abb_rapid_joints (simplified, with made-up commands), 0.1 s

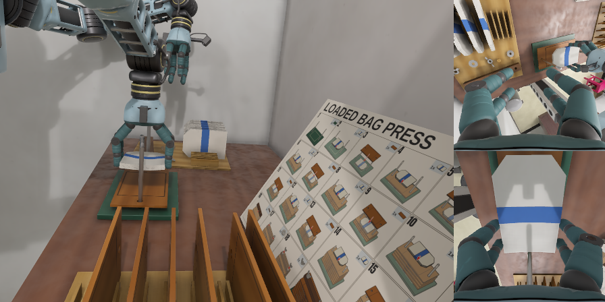R joints 100 -1 -116 86 103 -65 77, 409 69 100, 0 0 -100, 100 8 0, 87, tips 19 -51 131, 19 52 131, -19 53 132, -19 -52 131. L joints 66 74 -50 94 -74 102 -74, 448 358 265, -4 -37 -93, -10 -92 37, 50, tips 19 33 131, 19 -33 131, -19 -33 131, -19 33 131. Torso joints 739. Base. Camera 517 -639 333, 10 96 -27, 99 -7 10
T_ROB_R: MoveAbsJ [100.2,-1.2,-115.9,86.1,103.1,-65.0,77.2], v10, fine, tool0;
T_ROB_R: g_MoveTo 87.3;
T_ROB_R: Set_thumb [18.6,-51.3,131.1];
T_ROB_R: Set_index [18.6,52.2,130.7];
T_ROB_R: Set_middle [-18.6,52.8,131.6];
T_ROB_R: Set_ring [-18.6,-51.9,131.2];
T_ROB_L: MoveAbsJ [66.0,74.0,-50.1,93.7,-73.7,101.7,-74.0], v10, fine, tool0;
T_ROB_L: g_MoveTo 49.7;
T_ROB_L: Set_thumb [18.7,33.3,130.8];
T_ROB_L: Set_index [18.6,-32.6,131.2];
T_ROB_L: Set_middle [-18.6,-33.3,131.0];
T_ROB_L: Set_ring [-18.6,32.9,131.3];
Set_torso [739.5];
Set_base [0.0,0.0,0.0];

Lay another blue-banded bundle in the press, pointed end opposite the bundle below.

T_ROB_R: MoveAbsJ [99.6,-1.1,-116.3,86.2,102.6,-64.3,77.6], v50, fine, tool0;
T_ROB_R: g_MoveTo 72.9;
T_ROB_R: Set_thumb [18.7,-46.1,131.0];
T_ROB_R: Set_index [18.6,43.6,131.7];
T_ROB_R: Set_middle [-18.6,46.8,132.3];
T_ROB_R: Set_ring [-18.6,-43.5,131.9];
T_ROB_L: MoveAbsJ [66.0,74.0,-50.1,93.7,-73.7,101.6,-73.9], v10, fine, tool0;
T_ROB_L: g_MoveTo 50.1;
T_ROB_L: Set_thumb [18.7,33.5,130.6];
T_ROB_L: Set_index [18.6,-33.5,131.1];
T_ROB_L: Set_middle [-18.6,-33.3,131.1];
T_ROB_L: Set_ring [-18.6,33.5,131.3];
